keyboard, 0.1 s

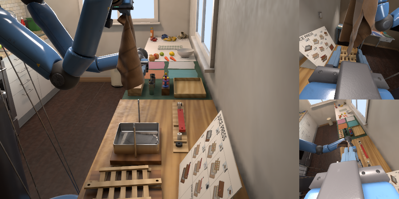R -86 84 1003, 18 42 89, 98 0 -20, 3. L -68 344 1068, -7 10 -99, -100 0 7, 50. Base. Camera 709, -1 40 92, 100 3 0

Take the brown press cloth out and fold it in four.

R> x3 L> x40
